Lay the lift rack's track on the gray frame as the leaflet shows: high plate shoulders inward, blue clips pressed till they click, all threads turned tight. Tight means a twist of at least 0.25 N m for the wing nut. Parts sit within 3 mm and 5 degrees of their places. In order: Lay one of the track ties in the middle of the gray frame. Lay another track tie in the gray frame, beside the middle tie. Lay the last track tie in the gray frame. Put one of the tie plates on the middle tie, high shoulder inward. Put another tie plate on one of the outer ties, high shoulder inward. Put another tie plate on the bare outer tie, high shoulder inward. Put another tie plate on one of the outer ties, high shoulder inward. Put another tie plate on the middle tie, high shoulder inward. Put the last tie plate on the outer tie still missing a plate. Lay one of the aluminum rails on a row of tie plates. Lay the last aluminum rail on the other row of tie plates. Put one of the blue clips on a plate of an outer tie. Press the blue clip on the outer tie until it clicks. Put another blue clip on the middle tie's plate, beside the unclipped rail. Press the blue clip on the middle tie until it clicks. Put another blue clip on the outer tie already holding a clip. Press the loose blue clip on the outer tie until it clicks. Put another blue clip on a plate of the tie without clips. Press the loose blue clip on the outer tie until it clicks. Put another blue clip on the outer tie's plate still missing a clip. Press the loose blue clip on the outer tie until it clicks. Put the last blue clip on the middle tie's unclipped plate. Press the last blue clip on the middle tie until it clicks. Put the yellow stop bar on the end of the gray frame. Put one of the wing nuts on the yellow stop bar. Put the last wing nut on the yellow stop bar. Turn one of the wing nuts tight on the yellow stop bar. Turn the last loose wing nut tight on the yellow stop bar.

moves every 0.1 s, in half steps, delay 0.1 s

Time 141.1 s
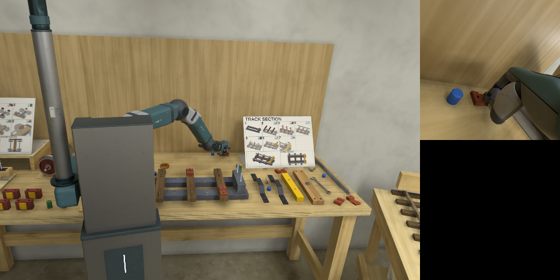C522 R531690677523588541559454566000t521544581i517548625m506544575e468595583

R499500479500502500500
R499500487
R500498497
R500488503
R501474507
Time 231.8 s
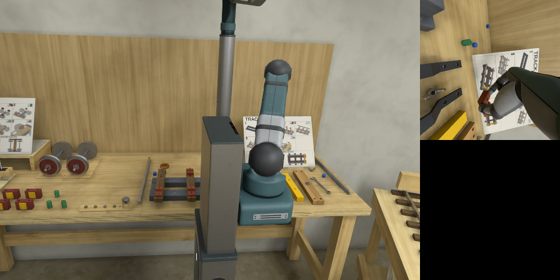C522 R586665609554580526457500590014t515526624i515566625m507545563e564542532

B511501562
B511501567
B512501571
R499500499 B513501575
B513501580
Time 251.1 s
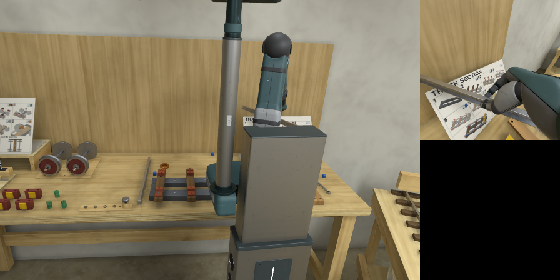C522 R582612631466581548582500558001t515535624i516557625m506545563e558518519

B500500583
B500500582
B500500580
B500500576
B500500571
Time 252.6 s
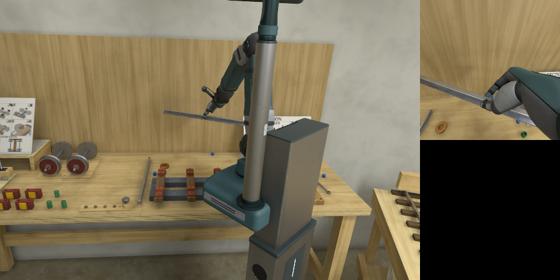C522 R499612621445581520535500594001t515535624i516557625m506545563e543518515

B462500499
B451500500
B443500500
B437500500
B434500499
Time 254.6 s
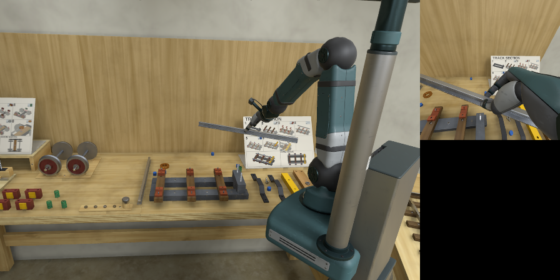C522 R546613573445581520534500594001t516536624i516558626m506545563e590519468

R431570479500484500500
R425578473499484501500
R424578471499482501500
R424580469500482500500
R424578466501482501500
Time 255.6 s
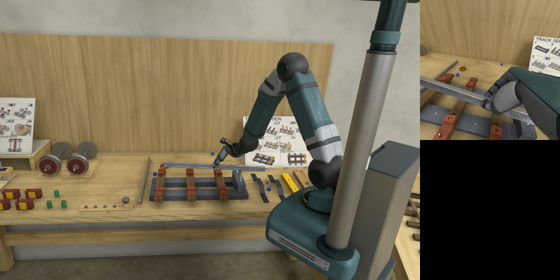C522 R511651558442581503506500600001t516536624i516558626m506545563e567533494

R463540474500490500500
R465538476501492501500
R466536474501492501500
R473530479500492500500
R477524483500494500500t500510497i501489496
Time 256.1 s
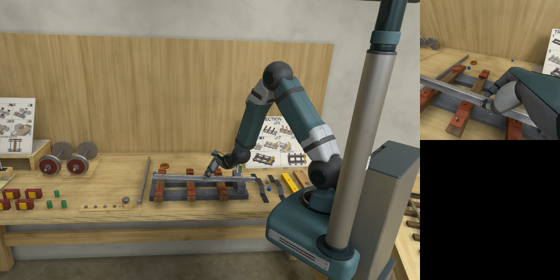C522 R502663552441581498497500600001t516536624i516558626m506545563e557540499

R483522489
R487524490499498501500
R493514493500498500500
hold
hold
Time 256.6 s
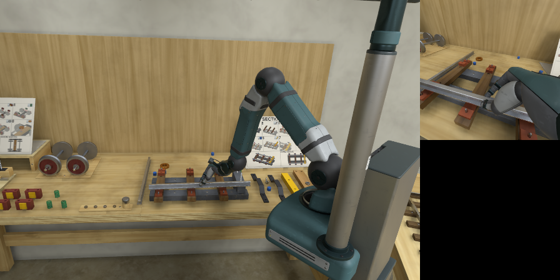C522 R498669549441581496494500600001t515535624i516557626m506545563e552545501

hold
R500504503504500504500
R500510503510500507500
R501512501508500506500
R501508499503500503500t503510497i502489496
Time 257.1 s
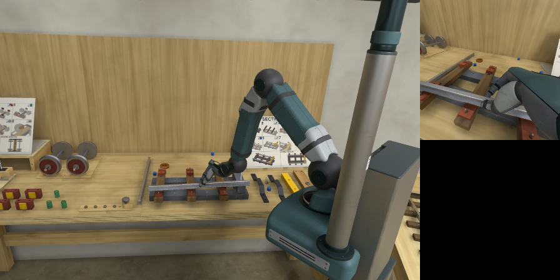C522 R498670549439579499493497600001t514535624i516557626m506545563e551547502

R500504494
R501502490
R501500487500498500500
R501498487
R500500492
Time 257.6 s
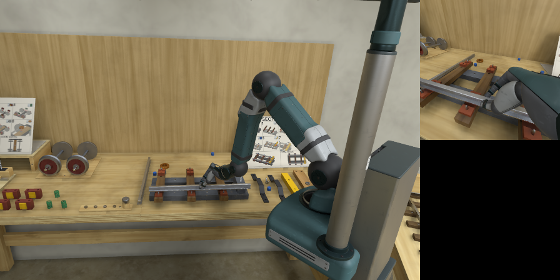C522 R498671548438579499493495600001t516535624i516557626m506545563e550548503

R500500494
R500502497
R500504500
R500506503
R500504506
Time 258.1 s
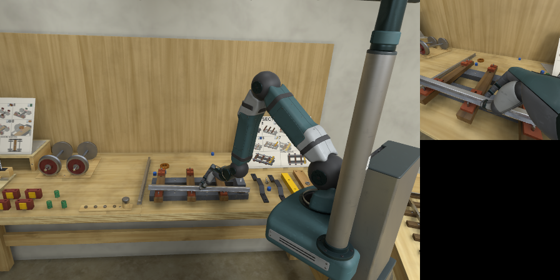C522 R498672546438579499492495600001t516535624i516557626m506545563e550549503

R499500507
R500498506
R501502504
R501504501
R500504500
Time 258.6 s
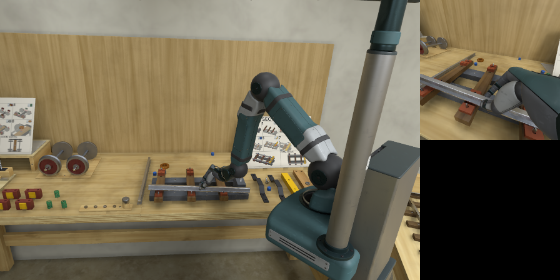C522 R498673548438579499493495600001t516535624i516557626m506545563e549550504

R501504499
R501506496
hold
hold
hold
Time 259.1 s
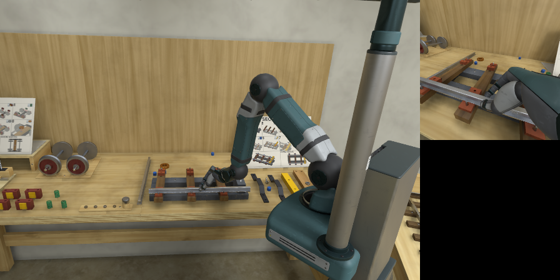C522 R498674547438579499493495600001t516535624i516557626m506545563e549551504

hold
R500500500t501505498i501495498
Rt501500500i500499500
Rt500498500i500502500
Rt500496500i499504500
Rt500492500i499509499m500500502
Rm500501504
Rt499497500m500499504
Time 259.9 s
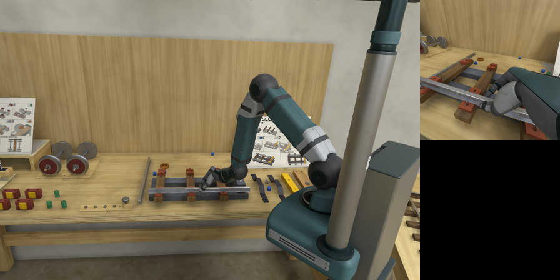C522 R498674547438579499493495600008t516530624i516562626m506545563e549551504

Ri500501500m500498507
Rm500499506
Rm500501504
Rm500500502
Rm500500502
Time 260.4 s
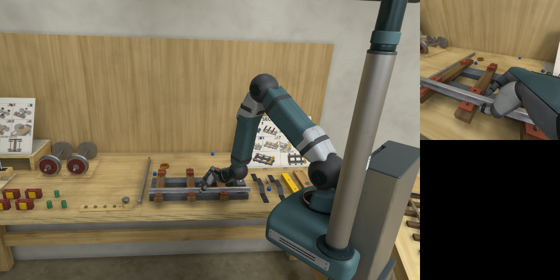C522 R498674547438579499493495600013t515527624i515567625m506544572e549551504

R500492500
R499480499m500500502
R494476491501496499500
R489482483503492497500
R485488479503490494500
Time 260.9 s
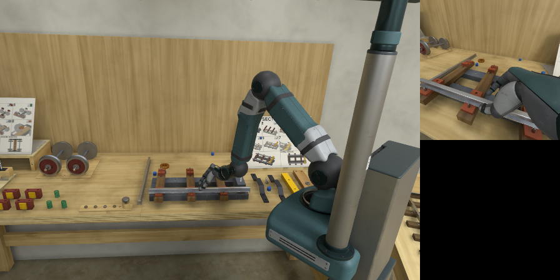C522 R497671546439579499491495599013t515527624i515566625m506544574e550548503

R482492476503488494500
R480492474503488494500
R480494472503488494500
R479494467506486494500
R475492460507482493500
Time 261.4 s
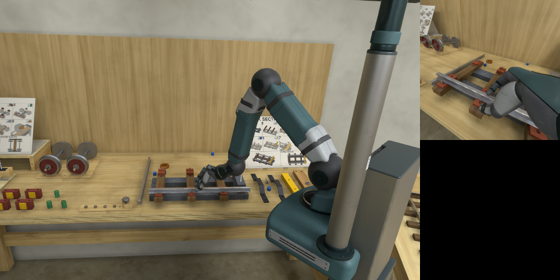C522 R493669540443582495480492598013t515527624i515566625m506544574e549545498

R469490449507478490500
R463490438509472489500
R462490431510470487500
R464490426510468487500
R468490425511468489500
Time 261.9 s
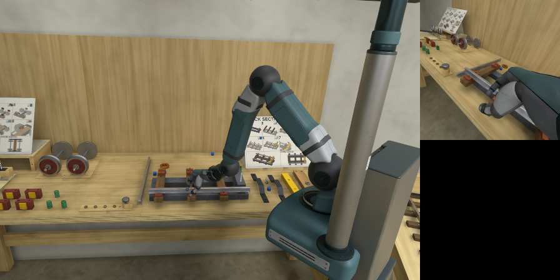C522 R485667525454588490457488590013t515527624i515566625m506544574e546542491

R468490425511468489500
R471490425511468489500
R472490424513468490500
R476490422513468490500
R479490422513468490500
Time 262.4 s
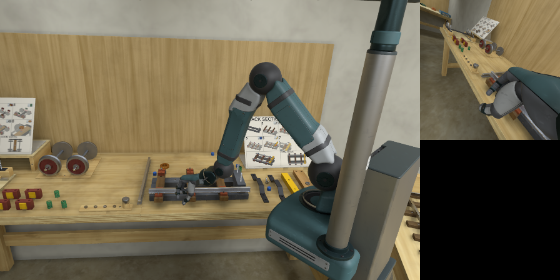C522 R478664506466593489432483572013t515527624i515566625m506544574e544539481

R481490424511468492500
R482490422511468492500
R486492424511470492500
R489492429511472494500
R492492441510476496500
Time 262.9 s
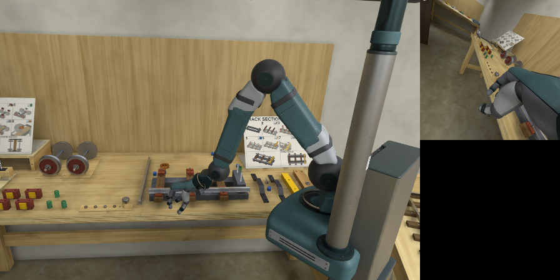C522 R474662486476597492414483548013t515527624i515566625m506544574e544535471

R495494452507480496500
R497496469504488496500
R499498484501494499500
hold
hold
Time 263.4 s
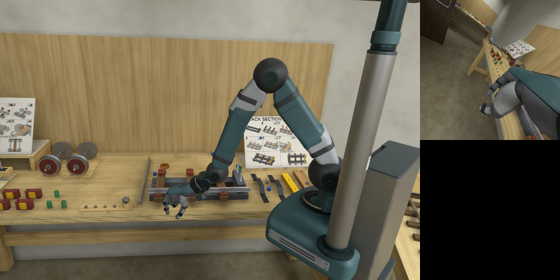C522 R474661478480598495408483536013t515527624i515566625m506544574e545534466

hold
Rt500499501i500502501
Rt500491502i500512502m499501509
Rt500477502i500525502m498514535
Rt500467499i504531499m497537547
Rt500470497i504525497m498557538
Ri505515496m500543516
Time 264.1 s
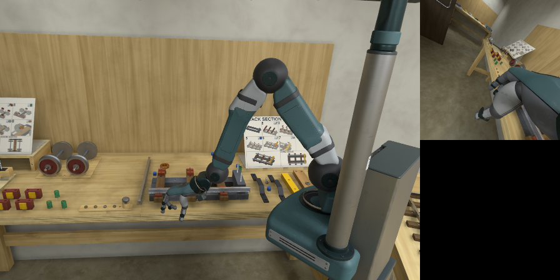C522 R474661478480598495408483536052t515506627i516591628m504556609e545534466

Ri503507498m501528502
Rm500512499
hold
Rm500503500
hold
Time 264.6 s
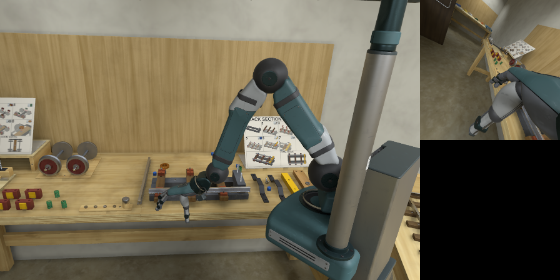C522 R474661478480598495408483536096t515488623i521606624m504606625e545534466

hold
B502500498
B508500491
B518500481
B529499470
R499502504 B539499459
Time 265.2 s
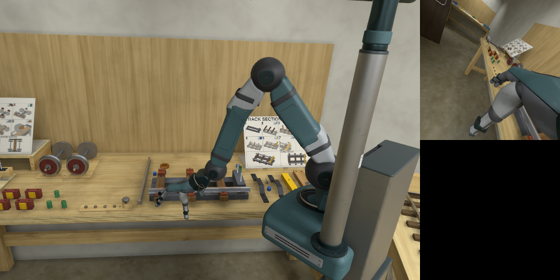C522 R472661486479598495410483539096t515488623i521606624m504607625e543534470

B548498451
R500500503 B555497443
B561496437
B566496433
B569496431
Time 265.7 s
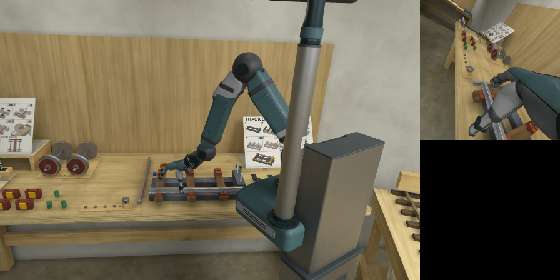C522 R465661534479598500419483557096t515488623i521606624m504607625e533534501

R501500501 B570495428
B570495427
B568495431
B565496436
B560496440
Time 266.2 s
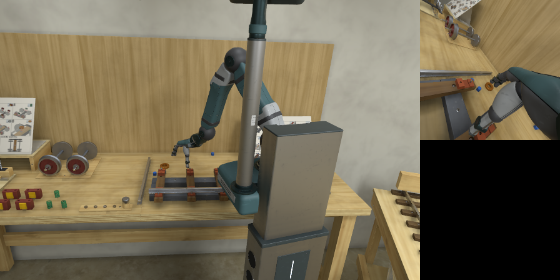C522 R472661596480598505437483576096t515488623i521606624m504607625e528534547

B553497446
B545498454
B536498464
R500498497 B527499472
R500498497 B517499483
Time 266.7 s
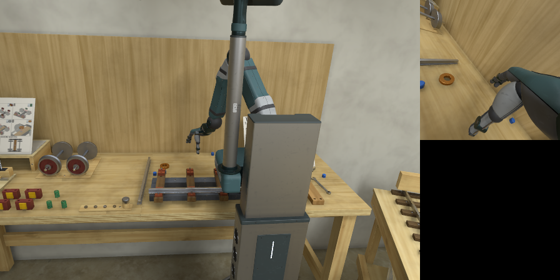C522 R485661636481598508451483586096t515488623i521606624m504607625e532534580

R499498496
hold
hold
hold
hold
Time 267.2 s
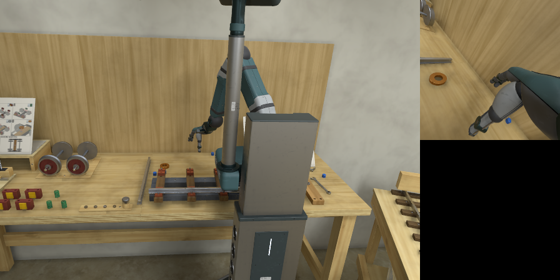C522 R486661639481598509452483586096t515488623i521606624m504607625e533534585

hold
hold
hold
B500500500
hold
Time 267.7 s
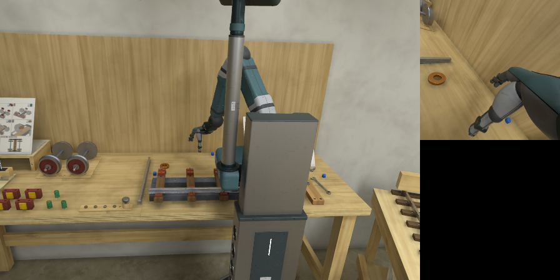C522 R486661640481598509452483586096t515488623i521606624m504607625e533534585

hold
hold
R482502493501492496500t500510502i500492502m500494500
R459504484504482493500t500517501i500484501m500488500
R439508476506474489500t500515501m500488500
R429510469507468487500t500511500i500490500m500488500
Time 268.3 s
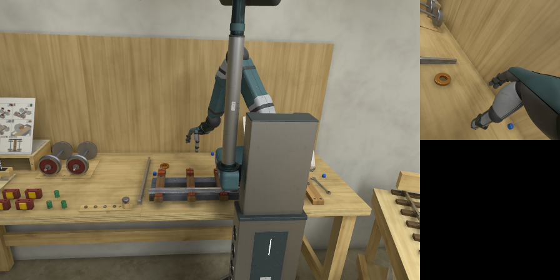C522 R481662638484598509445483582080t515500625i521594626m504598625e532534584

R427510463509466486500t500512500i500488500m500488500
R425512459510466487500t500513500i500488500m500488500
R424510457509466489500t500512500i500489500m500488500
R422512453509466489500t500510500i500488500m500488500
R424510449509466489500t500509500i500488500m500488500
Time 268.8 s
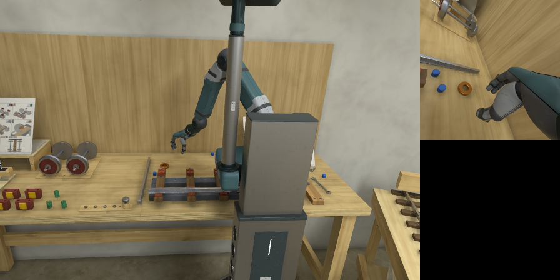C522 R462665628493599513421486559045t515518625i521577626m504580625e522538581

R428512445510466487500t500508500i500494500m500489500
R430510443511464489500t500503500i500496500m500495500
R430512440510464490500t500500499m500499500
R431512436510466490500t501504499i500495499m500499499
R434512433510466490500t501500500i500499500m500499500
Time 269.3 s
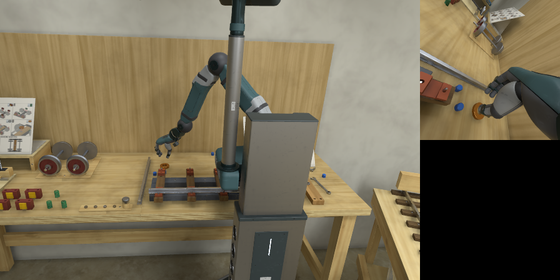C522 R444668614498598521405491530028t515525624i521567626m504569626e513542576

R435512432511466492500t500503499i500497499m500498499
R438512429511466492500t500507499i500496499m500497500
R444520429511466492500t500510498i500494498m500496499
R449528435511470494500i500496499
R463536452507478496500t500495501i500505501m500501500
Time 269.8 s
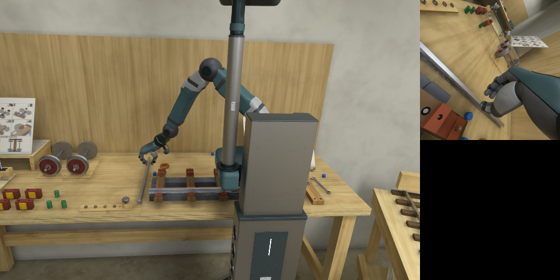C522 R428672598498595531400498499013t516534623i521560624m504564625e504547569

R477538469504486499500m500502501
R489524483
R497508492500498500500
hold
hold
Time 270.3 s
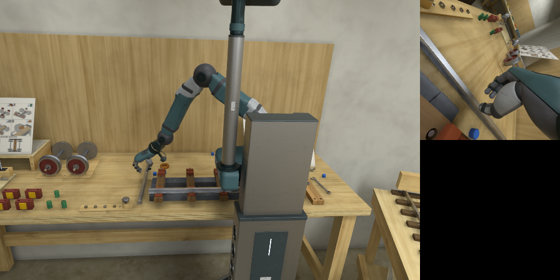C522 R424678592497594534400500490023t515528624i521566625m504566625e498553566

R500512506
R500522511
R501528513501502501500
R501528513
R501530507
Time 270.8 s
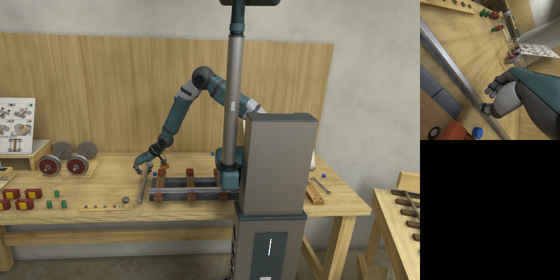C522 R424683594497594534400500491023t515528624i521566625m504566625e496555567

R500530503
R501520501
hold
hold
Rt500504500i500496500m500495500
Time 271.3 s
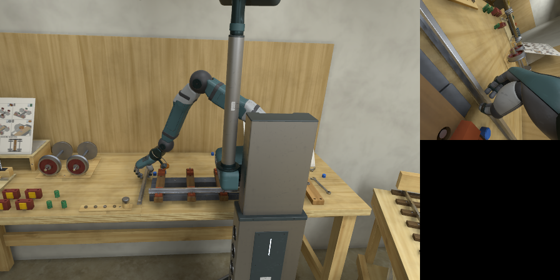C522 R424688595497594534400500491023t515528624i521566625m504566625e494560569

hold
Rt500504500i500496500m500495500
Rt500503500i500496500m500495500
Rt500503500i500496500m500495500
Rt500503500i500496500m500495500
